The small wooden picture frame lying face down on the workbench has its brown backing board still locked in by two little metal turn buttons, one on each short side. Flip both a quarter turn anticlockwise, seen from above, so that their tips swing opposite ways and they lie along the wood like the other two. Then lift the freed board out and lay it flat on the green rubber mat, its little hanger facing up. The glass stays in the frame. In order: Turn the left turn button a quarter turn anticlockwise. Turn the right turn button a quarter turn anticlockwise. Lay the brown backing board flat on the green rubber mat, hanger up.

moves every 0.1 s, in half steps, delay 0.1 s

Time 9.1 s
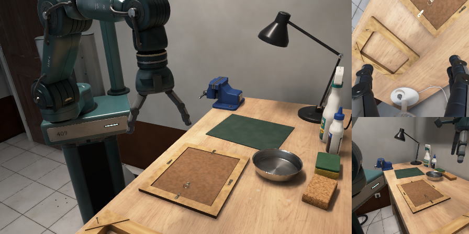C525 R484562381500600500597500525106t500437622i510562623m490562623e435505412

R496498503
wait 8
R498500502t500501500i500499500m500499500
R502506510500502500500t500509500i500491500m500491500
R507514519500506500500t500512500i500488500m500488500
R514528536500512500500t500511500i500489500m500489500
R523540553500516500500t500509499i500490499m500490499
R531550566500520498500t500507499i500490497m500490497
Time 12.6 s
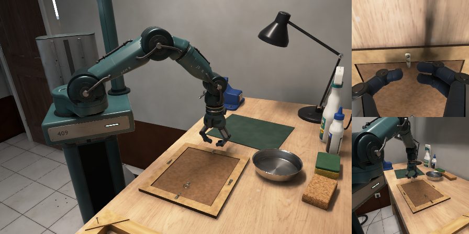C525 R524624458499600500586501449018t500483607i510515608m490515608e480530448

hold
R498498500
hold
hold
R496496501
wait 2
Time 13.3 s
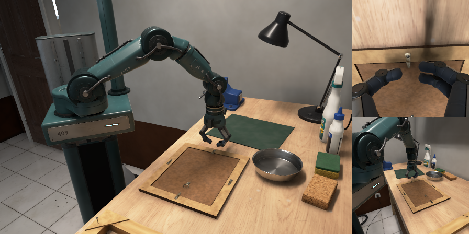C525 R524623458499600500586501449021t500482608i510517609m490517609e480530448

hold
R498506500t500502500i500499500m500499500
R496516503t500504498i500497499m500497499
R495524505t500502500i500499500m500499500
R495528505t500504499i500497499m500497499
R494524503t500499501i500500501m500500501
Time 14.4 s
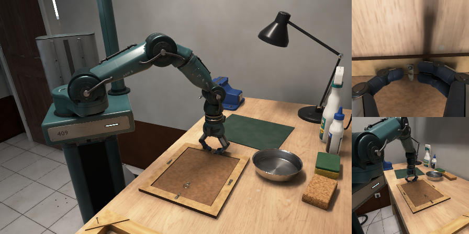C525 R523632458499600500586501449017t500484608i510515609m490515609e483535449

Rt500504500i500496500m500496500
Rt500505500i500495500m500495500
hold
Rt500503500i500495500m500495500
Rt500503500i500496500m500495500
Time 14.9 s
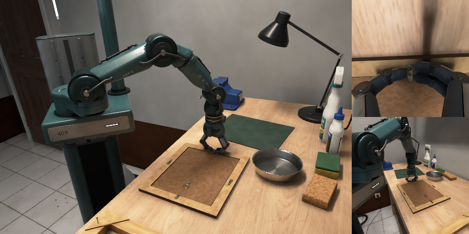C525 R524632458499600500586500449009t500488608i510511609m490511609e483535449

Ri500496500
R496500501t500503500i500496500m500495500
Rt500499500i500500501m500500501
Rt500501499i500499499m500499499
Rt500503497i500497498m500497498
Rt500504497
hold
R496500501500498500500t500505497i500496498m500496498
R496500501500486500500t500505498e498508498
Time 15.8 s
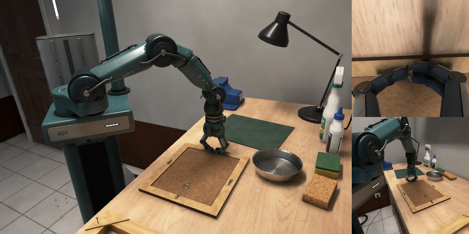C525 R524632458500600500586500449004t500489608i510508609m490507609e483535449

R496500501500472500500
R496500501500460500500
R498500500500452500500
R498500500500446500500
R498500500500440500500
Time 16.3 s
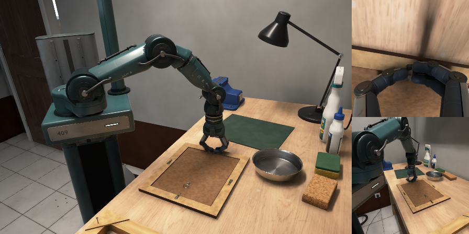C525 R524632458500600500597500476004t500490608i510509609m490507609e482536448

R498500500500434500500
R498500500500430500500
R498500502500430500500
R498500502500430500500
R498500502500432500500
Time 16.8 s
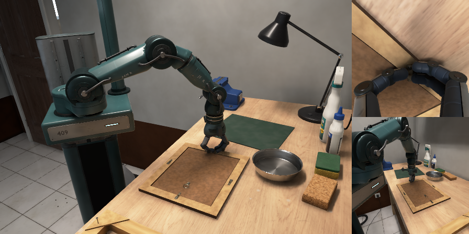C525 R524632458500600500593500536004t500490608i510509609m490507609e482536448

R498500502500436500500
R498500502500442500500
R498500500500450500500
R498498500500458500500
R498498500500466500500
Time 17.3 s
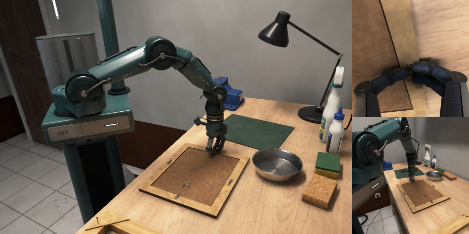C525 R525632459500600500562500578004t500490608i510509609m490507609e482537448

R498496500500480500500
hold
Rt500505497i500494497m500496498
hold
Rt500504498i500495498m500497499
Rt500501499i500498499m500499499
R496496501t500499500i500501500m500501500
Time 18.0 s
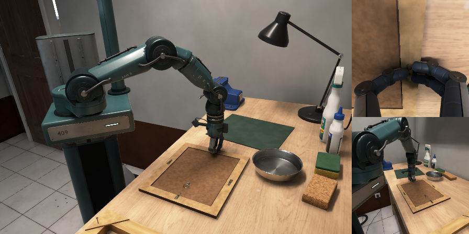C525 R525632459500600500545500589004t500490609i510509610m490507609e482537448

R496494501t500498500i500503500m500503500
R498494500t500496500i500504500m500504500
R498488500t500492500i500508500m500509500
R498482500m500508500
R496478501
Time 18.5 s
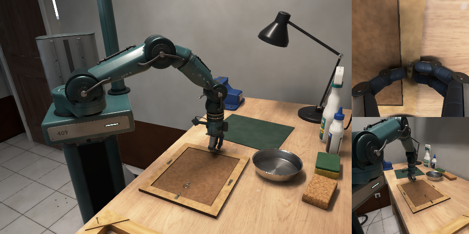C525 R525630459500600500545500589014t500485608i510514610m490512609e482536448

R496480501
R498486500
hold
hold
hold
R492498491500508500500
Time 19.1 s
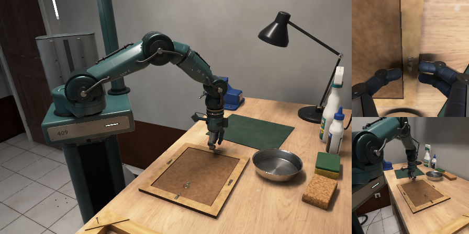C525 R525626459500600500545500589021t500481608i510517610m490517609e480533448

R484494478500518500500e487498484
R471490458500534500500
R460486438500548500500
R452486425500560500500
R448488417500566500500
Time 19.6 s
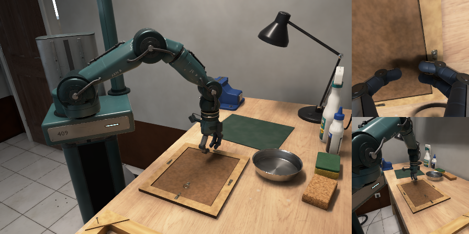C525 R518624448500600500570500572021t500481608i510517610m490517609e476530442

R446490415500570500500
R446492415500570500500
R446496415498570500500
R446500413498570500500
R446504413500568500500
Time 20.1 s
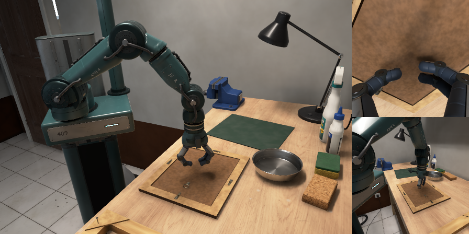C525 R504623424500600500599500513022t500481608i510517610m490517609e465523428

R448508417500568500500
R452510425500564502500
R457508434498554502500
R468506452498538500500
R479504473500524500500
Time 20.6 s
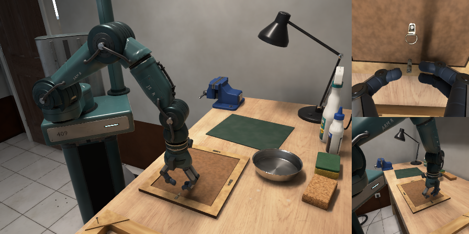C525 R491625403499600500590501456022t500481608i510517610m490517609e457522414

R490502489500512500500
R496498499
hold
hold
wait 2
R498510502t500502500i500498500m500499500
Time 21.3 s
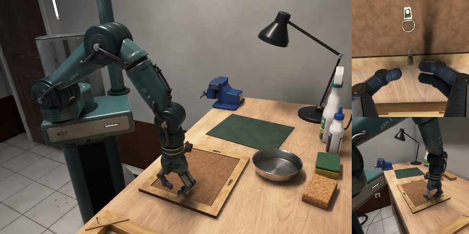C525 R489625400499600500586501449022t500481608i510517610m490517609e456523412

R498520502
R498522502
R498520502
R498516500
R496514501
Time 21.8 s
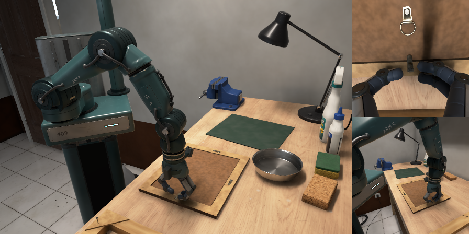C525 R489630401499600500586501449019t500483608i510516609m490516609e458526411

hold
hold
hold
Rt500504500i500495500m500495500
hold
Ri500495500
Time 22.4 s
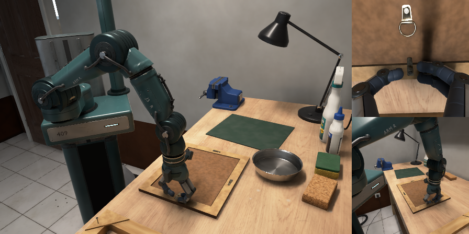C525 R489632401500600500586500449015t500485608i510514609m490514609e459527411

Rt500503500i500495500m500495500
Rt500503500i500495500m500495500
Rt500503500i500495500
Rt500504500i500495500
Rt500504500i500501500m500501500
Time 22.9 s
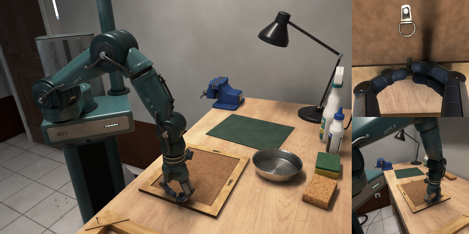C525 R489632400500600500586500449004t500489608i510508609m490508609e459527411

Rt500500499i500499500m500499500
Rt500502498i500497498m500497498
Rt500503497i500495497m500495497
hold
Rt500504497i500495498m500495498
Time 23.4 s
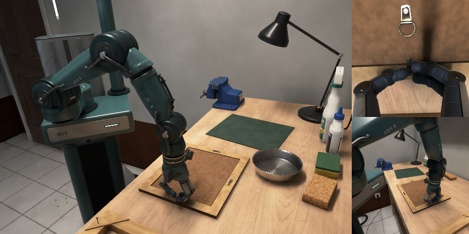C525 R489632400500600500586500449004t500490608i510508609m490509609e459527411

R496500503
R496500503500492500500
R496500503500480500500
R494500503500466500500
R494500503500458500500
R494500503500450500500e494506501
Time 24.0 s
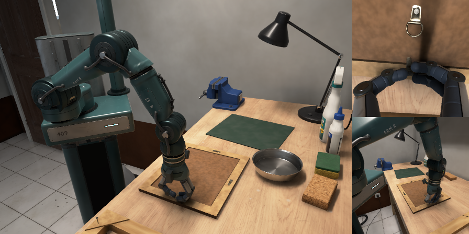C525 R489632401500600500594500466004t500489608i510507609m490508609e459527411

R494500503500444500500
R494500501500440500500
R494500501500436500500
R496500501500434500500
R496500501500432500500
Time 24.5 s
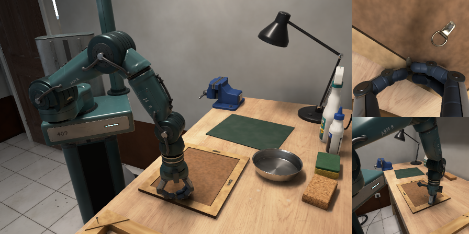C525 R489632401500600500599500515004t500489608i510507609m490508609e457528411

R496500501500434500500
R496500501500438500500
R496500501500442500500
R498500500500448500500
R498500498500454500500
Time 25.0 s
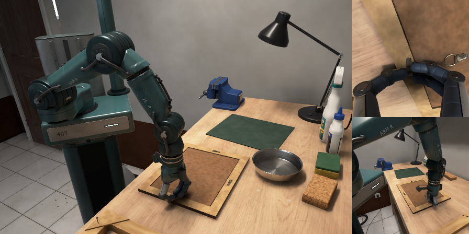C525 R488632401500600500570500572004t500489608i510507609m490508609e457528411

R498498498500462500500
R498496500500474500500
hold
R496496503500498498500
hold
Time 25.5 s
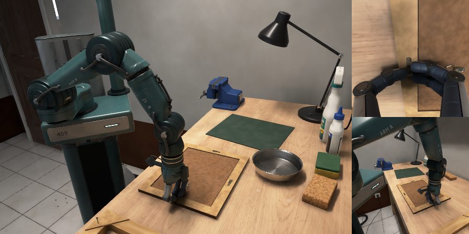C525 R488632400499600500550500587004t500489608i510507609m490508609e456528411

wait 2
R498496500t500503499i500497499m500498499
Rt500500499i500499500m500499500
R498494500t500498500i500502500m500502500
R498492500t500497500i500503500m500503500
R498488502t500493500i500509500m500508500
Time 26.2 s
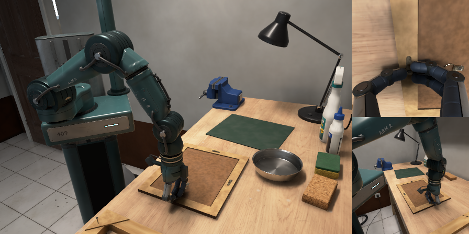C525 R488631400500600500550500587005t500488608i510507609m490508609e456527411

R498482502t500494500i500509500m500509500
R498478502
R496480501
R496488501
hold
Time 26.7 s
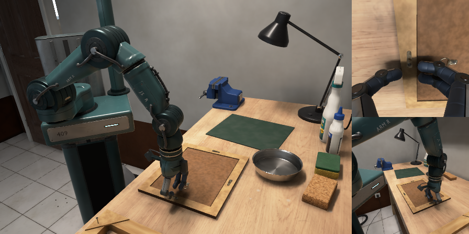C525 R488627400500600500550500587020t500482608i510516609m490517609e454524412

R498498502
hold
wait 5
R499498504500512500500t500498500i500503500m500502500
R501498508500528500500
R504496512500544500500m500502500
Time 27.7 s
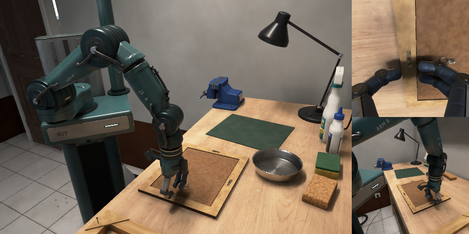C525 R488626401500600500553500585022t500481608i510517609m490518609e454524412

R506494515500558500500
R506494515500566500500e506500509
R508496515500568500500e503506508
R508496515500568500500e509500509
R507496517500566500500e514496510
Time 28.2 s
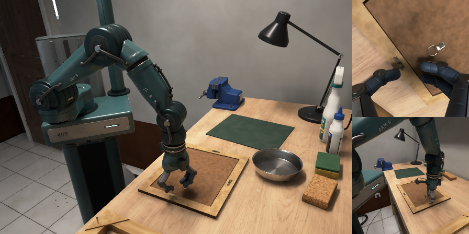C525 R491625404500600500589500545026t500480608i510520610m490519609e455524414

R509498517500566500500e508502509
R507496517500568500500
R505498515500568500500
R506500515500566500500
R509500517500566500500
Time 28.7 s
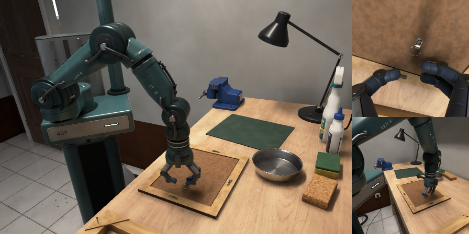C525 R493625408500600500598500482026t500480608i510520610m490519609e458523416

R509498517498568500500
R506498515498568500500
R506500515500564500500
R504500514500550498500
R502498510500534498500
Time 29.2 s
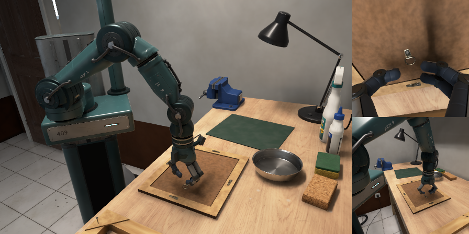C525 R496625412499600500569501428026t500480608i510520610m490519609e461523419

R501498504500516500500
R498498502500504500500
hold
hold
R496510501
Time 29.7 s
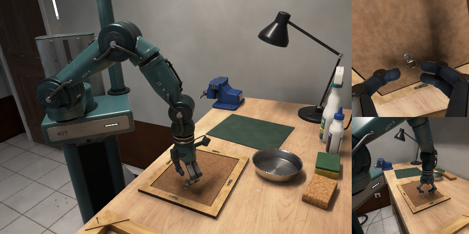C525 R497625413500600500557500418026t500480608i510520610m490519609e462523420

R496522499
R496524499
R496522499
R496520501
R498514502
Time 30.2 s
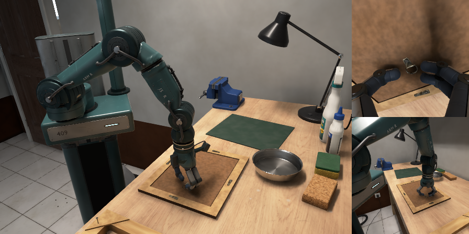C525 R496631413500600500557500418026t500480608i510520610m490519609e464526419

R498508502
hold
hold
Rt500506501i500496501m500496501
hold
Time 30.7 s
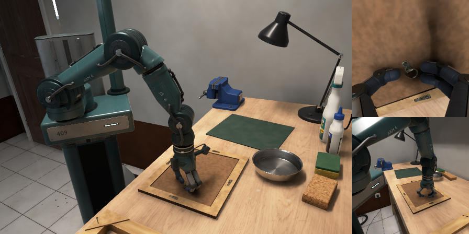C525 R496632413500600500557500418025t500480608i510519609m490519609e464528419

Ri500495501m500496501
Rt500503500i500495500m500495500
Rt500502500i500495500m500495500
Rt500497500i500495500m500495500
R496502501i500496500m500500501
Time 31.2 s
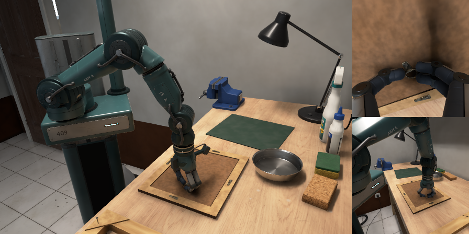C525 R496632413500600500557500418013t500486608i510513609m490514609e464528419

Ri500496500
Ri500496501
Ri500496501
Ri500496501
Rt500501500i500500501
Rt500508497i500496497m500495498
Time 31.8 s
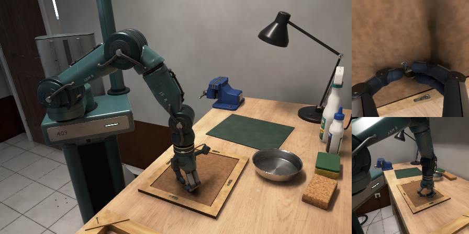C525 R496632413500600500557500418013t500483608i510507609m490513609e464528419

Rt500514493i500491494m500490495
Rt500517489i500487491m500487492
Rt500516490i500487492
R496500503t500517489i500486491m500486492
R496494503
R496486503m500485492
R496478503
R496474501
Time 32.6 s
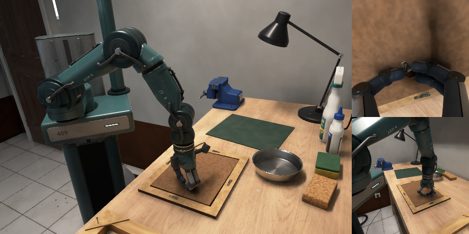C525 R496631413500600500557500418010t500486608i510508609m490513609e464527419

R498468500
R498464500
R498458502
R496456503
R496460503
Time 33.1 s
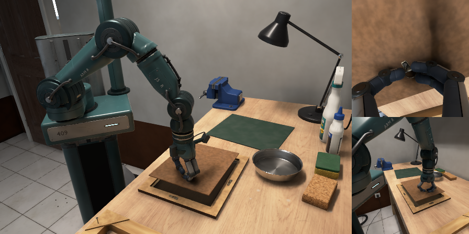C525 R496621413500600500557500418010t500486608i510507610m490513609e460521420

R498468500
R498478500
R498488500
hold
R498498502
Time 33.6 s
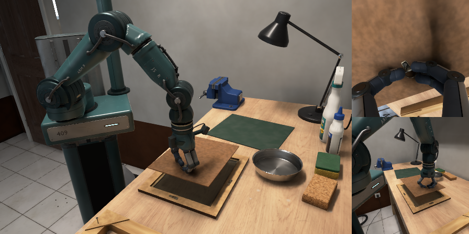C525 R496615413499600500557500418010t500486608i510507610m490513609e457517420

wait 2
R501496508502504500500
R505496515502508500500
R513494530500514498500
R519492544500520498500
R525490557500528500500
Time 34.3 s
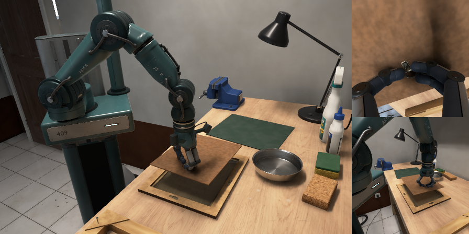C525 R498615416500600500552500414010t500486608i510507610m490513609e458516422

R533488568502532500500e522508535
R536488571502536498500
R534490572500538498500
R534492574500536498500
R534494574502536498500
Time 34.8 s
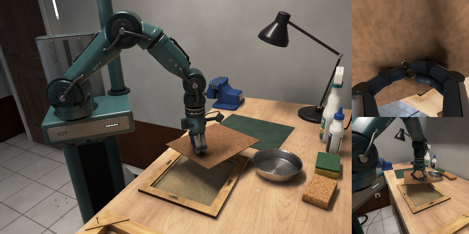C525 R508612434500600500523500403010t500486608i510507610m490513609e464517432

R535494569502538498500
R533494568502538498500
R533496570502536498500
R533498570502536500500
R533498568502538498500
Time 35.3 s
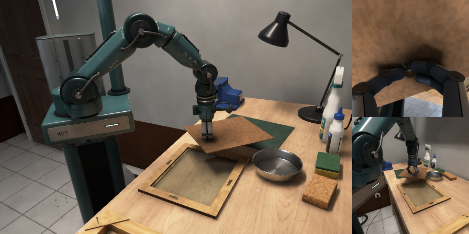C525 R518611453501600500488501401010t500486608i510507610m490513609e472520444

R533498568502538498500
R533498568502536498500
R533498568502536498500
R533498568502538498500
R533500570502538498500
